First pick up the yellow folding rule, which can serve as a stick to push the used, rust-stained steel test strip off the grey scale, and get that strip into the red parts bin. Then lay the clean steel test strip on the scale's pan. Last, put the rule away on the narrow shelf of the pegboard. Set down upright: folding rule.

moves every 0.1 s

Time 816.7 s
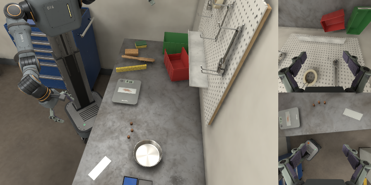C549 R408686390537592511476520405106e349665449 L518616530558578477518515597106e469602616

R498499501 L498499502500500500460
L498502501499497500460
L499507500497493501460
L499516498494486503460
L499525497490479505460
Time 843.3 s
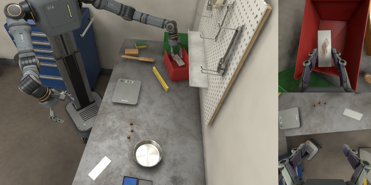C549 R408686390536592511476520405106e349665449 L567725539527590465407515467043e475662587

L498540496501500500500
L498530497
L498521497
L498515497
L497509498
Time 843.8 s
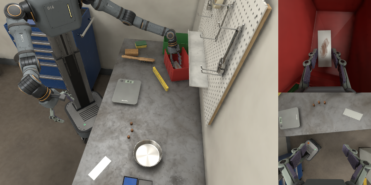C549 R408686390536593511476520405106e349665449 L567739538527590466407515468043e476664576

hold
hold
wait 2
L498498500
hold
hold
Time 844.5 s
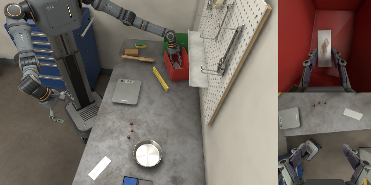C549 R408686390536592511476521405106e349665449 L568739538527590466407515467043e476664575

hold
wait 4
L498498500500500500514
L498498500500500500512
hold
hold
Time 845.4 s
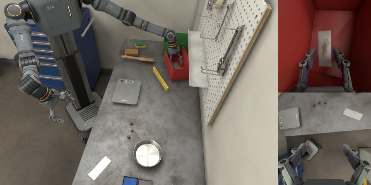C549 R408686390536592511476520405106e349665449 L568739538526590466407515468056e476664575

hold
hold
L498496501
L497489501500500499500
L496479501
L496462502
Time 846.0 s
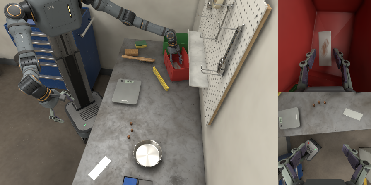C549 R408686390536593511476521405106e349665449 L567737538527590466407516467056e475665578

L495448504
L495437504
R500498499499501499460 L493433503
R508496493497502496460 L487433497499500502500
R518494485495505492460 L480435491498500504500
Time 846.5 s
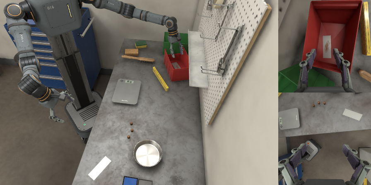C549 R409686390538592510475520405106e349665449 L565712539528590467407516467056e476658593

R530491476492508488500 L474439482497500505500
R537488469489510485460 L471442476497500505500
R542486465487512484460 L470443473497500505500
R543485464487512483460 L471442473497500504500
R543484464486513483460 L471440476497500504500
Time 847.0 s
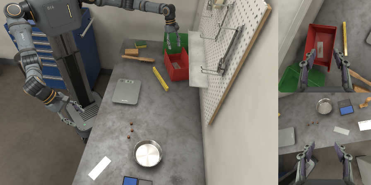C549 R423682379553585494467514407064e354661448 L556690530523591464406510466056e478648600

R542484465486513484460 L470440478498500504500
R542483466485514484466 L467440481498499504500
R541482468485514484500 L465440483498499504500
R540482469485514485500 L463441485
R538482471485514485500 L462442487498499503500
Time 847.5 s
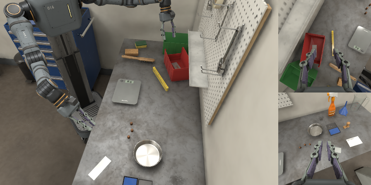C549 R442676364567567468452505412014e361656449 L543666521519591462406504465056e481642598

R537482474486515485500 L461445489499499503500
R534482477486515486500 L463450492499499503500
R527483482487513488500 L469460494
R520486488489510490500 L477471497
R510491494 L486484499499500501500
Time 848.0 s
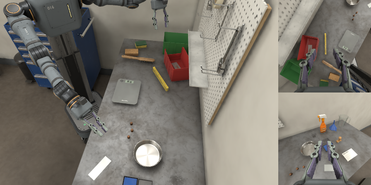C549 R458669353569544442436500424014e369649451 L528644516516591461407501464056e483641593

R503495498 L493492501
hold
hold
hold
hold
hold
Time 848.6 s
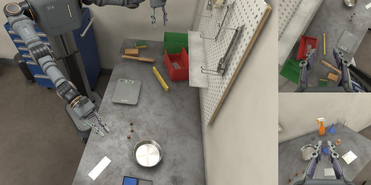C549 R460668352569540439434500425014e370648451 L527642516516591461407500464056e483641592

L497499501
L496499501
hold
hold
L497499501
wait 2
R497499502 L497500501
R497502502e501501500 L497503502e500507496
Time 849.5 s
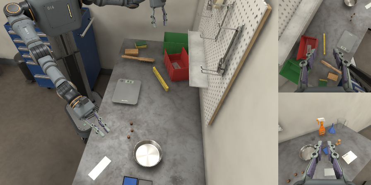C549 R459668352569540439434500425014e370648451 L526643516516591460407500464056e483641593

R497507502e501506500 L498508502e501512495
R498513502e501511499 L498513502e501518495
R498518501e501515499 L498518501e501523494
R498523501e501520499 L498523501e500527495
R498527501e501523499 L498528501e500530497
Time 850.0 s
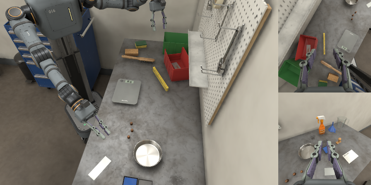C549 R459674352568540439434500425014e370654451 L526649516516591460407500464056e483647593

R497531502e501525500 L498532501e499530500
R497531502e501524500 L497532501e499529501
R497528502e501523500 L497529501e500529499
R498525502e501522499 L497526502e500529497
R498526501e501523499 L498526502e500530497
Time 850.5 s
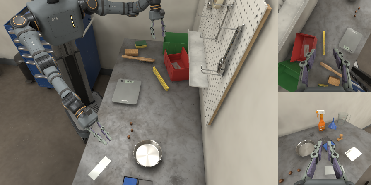C549 R459686352569540439434500425014e370666451 L526661516516591461407500464056e483659594

R498527501e501524499 L498527502e500531496
R497528501e501525499 L498528501e500532495
R497527502e501525500 L498528501e500532495
R497526502e501525500 L498526501e501531495
R498526502e501524500 L498526501e500530496
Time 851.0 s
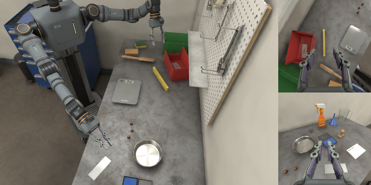C549 R459700352568540439434500425014e370678451 L526674516516591461407500464056e483670594

R498525502e501523499 L498525501e501530495
R498524501e501522499 L498524501e501530495
R498524501e501523499 L498525501e501530495
R497525501e501524499 L498526501e500530496
R497525502e501524500 L498526501e501530496
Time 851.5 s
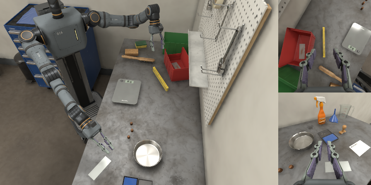C549 R459711352569540439434500425014e370689451 L526686516516590460407500464056e483682594

R497525502e501523500 L498525502e500529497
R498525501e501522499 L497525502e500529496
R498526501e501523499 L497526502e500530497
R498526501e501524499 L498527501e500532496
R498526502e501525500 L498527501e501532495
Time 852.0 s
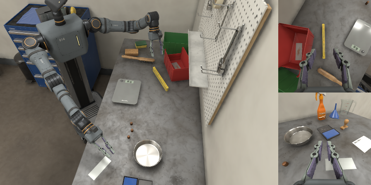C549 R459723352569540439434500425014e370701451 L526697516516591460407500464056e483693594

R498526502e501525500 L498527501e501532495
R498527502e501525500 L498527501e501531495
R498527501e501525500 L498527501e500531496
R498524501e501525499 L498524501e501532494
R498520501e501525499 L498521501e502533489
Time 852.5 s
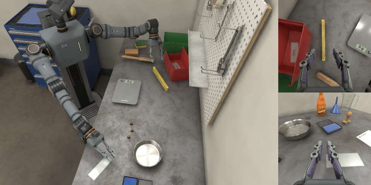C549 R459733352568540439434500425014e370713451 L526708516516591460407500464056e483706594

R497515501e501520500 L498515501e502527490
R497510501e501512500 L498511501e501519492
Le500509496
hold
R498499502
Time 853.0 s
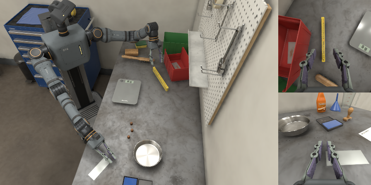C549 R459739352569540439434500425014e370719451 L526713516516590460407500464056e483712592

hold
hold
R498501501
R498503502
R498504502
R498505502500501499500
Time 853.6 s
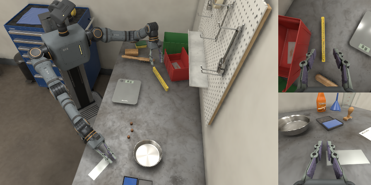C549 R459740352568540439434500425014e370719451 L526714516516591460407500464056e483712592

R499505501
R498505501
R498504501
R498504502
R498504502
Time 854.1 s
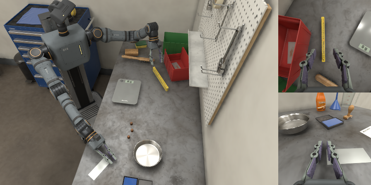C549 R459742352568540439433500426014e370719451 L526714516516591460407500464056e483712592

R498505502
R498499501
hold
hold
R498499501500500500500
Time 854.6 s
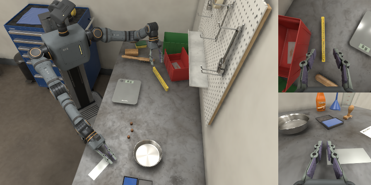C549 R460742352568540439433500426014e370719451 L526714516516591461407500464056e483712592

hold
hold
R496499503
R493499505501500501500
R490499509502500502500
R488499511502500502500
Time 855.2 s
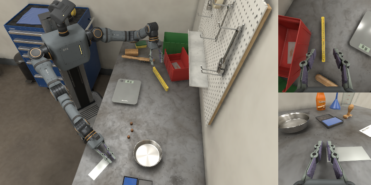C549 R458742353568541439433500426014e369723452 L526714516516591461407500464056e483712592

R485499514503499503500
R483499515503499503500
R480499515504499504500
R479499515504499504500
R477499513504499504500
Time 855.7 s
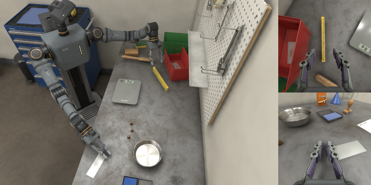C549 R451742359566547442434500425014e365733456 L526714516516591461407500464056e483712592

R476499512504499504500
R474499510504500504500
R474499509504499504500
R474499506504499505500
R475500504503499504500
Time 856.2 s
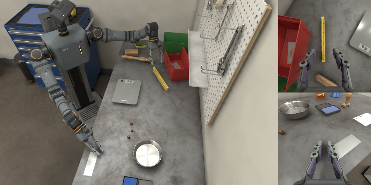C549 R440742364563555446435500424014e360739457 L526714516516591460407500464056e483712592

R478500502503499504500
R482500501
R488500501502500502500
R494500500
hold
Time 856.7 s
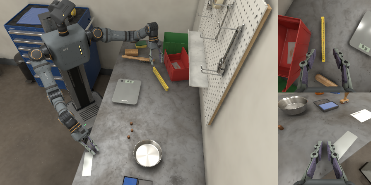C549 R435741364562558447435500424014e357740456 L526714516516591460407500464056e483712592

hold
R499492499499499502500
R500485499496497504500
R500479498491493509500
R499479498485489515500
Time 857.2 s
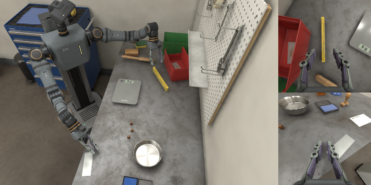C549 R435737364561559447439491421014e358738455 L526714516516591461407500464056e483712592

R498481497480485521500
R497485496478483525500
R496489495477482527500
R496492494477482528540
R496493495478482529540
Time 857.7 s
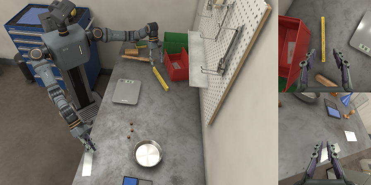C549 R434732361552562441472447420015e362734454 L526714516516591461407500464056e483712592

R496494495479481530540
R495495496480481530540
R495497496481481531533
R494498496482482531500
R495499496483482532500
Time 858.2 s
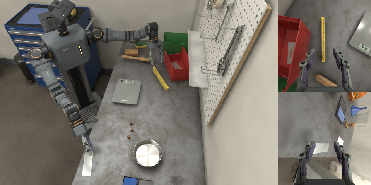C549 R433731359540565435523425438060e366731454 L526714516516591461407500464056e483712592

R494499496484481533500
R494500497485481533500
R493501498487481534500
R493502498488482534500
R493502498489482535500
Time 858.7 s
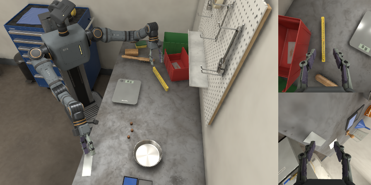C549 R431732358525568431572439467060e369727455 L526714516516591460407500464056e483712592

R493505499491481535500
R492507500493481535500
R491508500494482535500
R492511500495483533500
R494512500496485529500
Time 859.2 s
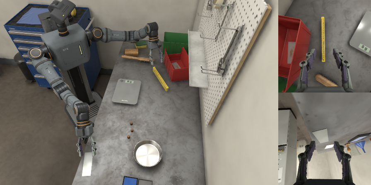C549 R428735357509569429598482495060e373724456 L526714516516591460407500464056e483712592

R495511501498488522500
R496508501499492515500
hold
hold
R498500500
hold
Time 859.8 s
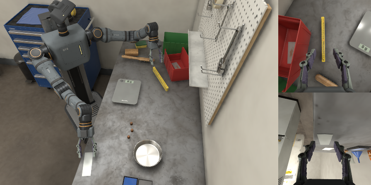C549 R427738358504569428600500505060e374724457 L526714516516591460407500464056e483712592

hold
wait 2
R497498501
hold
R497498501
hold
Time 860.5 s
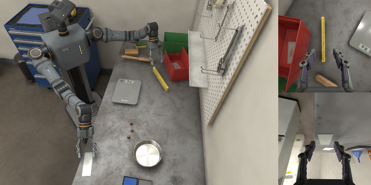C549 R427738358504569428600499505060e374724457 L526714516516591461407500464056e483712592

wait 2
R498501501
R499504501
R499506501
R499506500
R499505500
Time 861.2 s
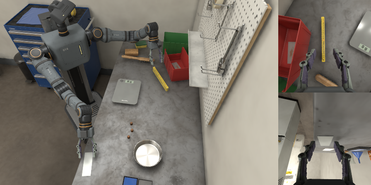C549 R427740358504569428600499505060e373725457 L526714516516591460407500464056e483712592

R498505500
R498505501
R498504501
R499504501
R498499501
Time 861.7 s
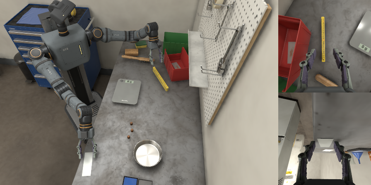C549 R427742357504569428600499505060e373726457 L526714516516590460407500464056e483712592

hold
hold
hold
hold
R499499500
R499499500500500500470
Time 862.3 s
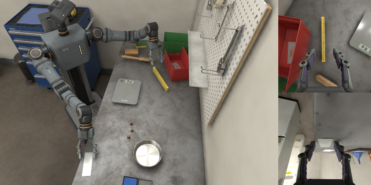C549 R427742358504569428600499505060e373726457 L526714516516591460407500464056e483712592

hold
hold
hold
hold
hold
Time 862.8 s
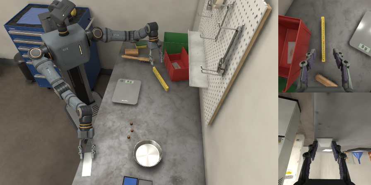C549 R427741358503569428600500505044e373725457 L526714516516591460407500464056e483712592

hold
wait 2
R499497501e500496500 L498496500e500499497
R499492501e500491500 L498490500e500494497
R499484500e500483500 L498483501e500486497
R498475500e500476499 L498476502e501481496
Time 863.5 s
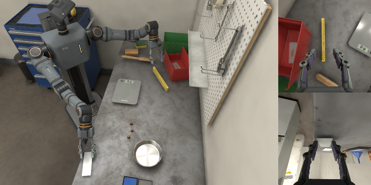C549 R427739357504570428600500505044e373723457 L526710516516591461407500464056e483710592

R498469501e501472498 L498470502e501479492
R498467501e501471499 L498468501e502479490
R498469501e501471499 L498470500e501479491
R498472500e501472499 L499472500e501478494
R498473500e500472499 L499473501e500476496
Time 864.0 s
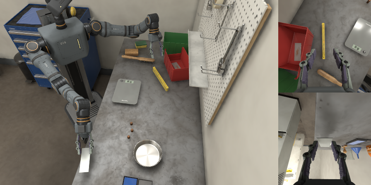C549 R427726357504570428600500505044e374712457 L526698516516591460407500464056e483700590

R498472501e500472499 L498473501e500476497
R498473501e500472500 L498474502e500476498
R498473501e501473500 L498473501e500477497
R499473501e501472499 L498473501e500477496
R499473500e501472499 L498474501e500477497
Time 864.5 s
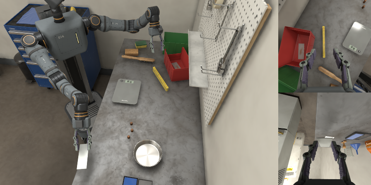C549 R427715358504570428600500505044e373701457 L526687516516591460407500464056e483689590

R499473500e501473499 L498474501e500477496
R498475501e500474500 L498475501e500477498
R498474501e500473500 L498474501e500476497
R498474501e500472500 L498474501e500476497
R498472501e501471499 L498473501e500476496
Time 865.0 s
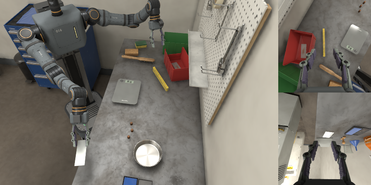C549 R427704358504570428600500505044e373690457 L526676516516591461407500464056e483678591

R498472501e501471499 L498472501e500476496
R498474501e500472499 L498474501e500475498
R498478501e500473500 L498477501e499474502
R498484500e500479500 L498484502e499480503
R498490501e500487500 L498490501e499489501
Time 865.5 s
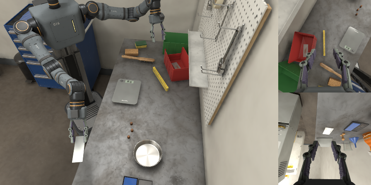C549 R427695358504570428600499505044e373679457 L526667516516591461407500464056e483666592

Le500499497
hold
hold
hold
hold
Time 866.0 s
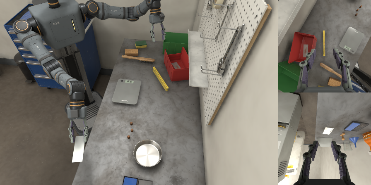C549 R427694358504570428600500505044e373678458 L526666515516591461407500464056e483665592

R504500504499495500500
R511503508500489500500
R521507516500480500500
R528509523500473499500
R534513531500467499500
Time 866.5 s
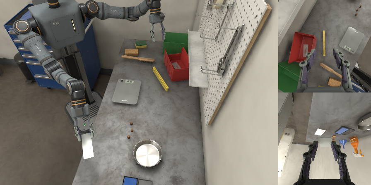C549 R435697363521570431596500528044e372683460 L526666516516591461407500464056e483665592

R536514536500463499500
R536515540500461499500
R534515543500460499500
R531516546501460499500
R529517549501460499500
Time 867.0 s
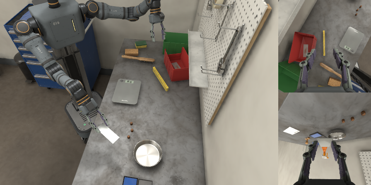C549 R450704381555570454565499576044e370692466 L526666516516591461407500464056e483665592

R526517552501460499500
R524517554501459499500
R521516556501459499500
R519516558501459499500
R517517560501460500500
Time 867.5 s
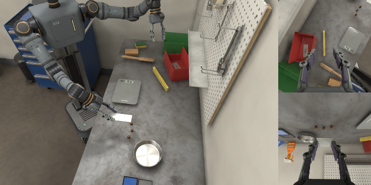C549 R460712404571570493512498599044e368695468 L526666516516591461407500464056e483665592

R515518561501460500500
R512518563500460500500
R509518564500460499500
R506518565500460499500
R504519565501460500500
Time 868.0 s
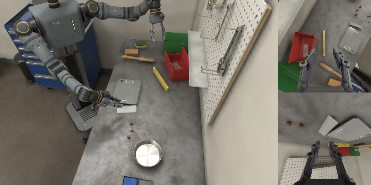C549 R466720430564569533455499590030e372693470 L526666516516591461407500464056e483665592

R502517555500465500500
R500511535
R498504515500490500500
L497499501
R497498501
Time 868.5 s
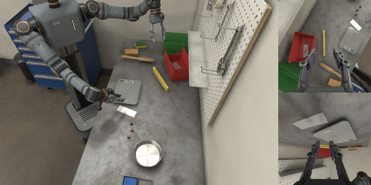C549 R466724442554569548434499575030e376689471 L526666516516591460407500464056e483665592

hold
hold
R492497492500504502540 L497506493500498500504
R485495483500508503540 L495514484500497501500
R474493471499514506540 L492526470500494502500
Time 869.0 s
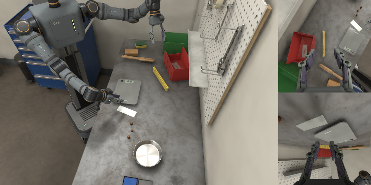C549 R464723439555571545439497579036e375690470 L526669513516591461408499462060e483667590

R467491463499518507540 L490534460500492503500
R462490460499520508539 L488539452500491503500
R460489460499521508500 L486541449500490503500
R459488462499521508500 L484540448500489503500
R458488463499522508500 L482539448501489502500
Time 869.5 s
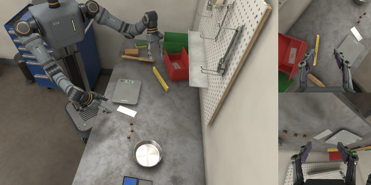C549 R448719422557578526465494594080e367696468 L521686492516591463414495449060e478685567

R457488464498522508500 L480537447501488502500
R457489465498522507500 L478536446501488502500
R456488466498521507500 L475534445501488502500
R456488467498521507500 L473533446502489501500
R455488468498521508500 L471532446502488500500
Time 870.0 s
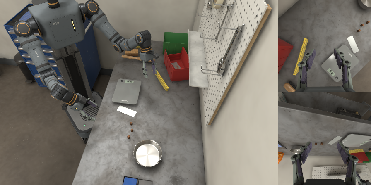C549 R430714407554584506498494600080e357700464 L512702469519593468424493435060e462696542

R455488469498522508500 L470531447502488500500
R455488471498521508500 L468530448502488500500
R457489473498521507500 L466530449502488500500
R463490478498517506500 L465531450502488500500
R472493484498513505500 L464532452502488499500
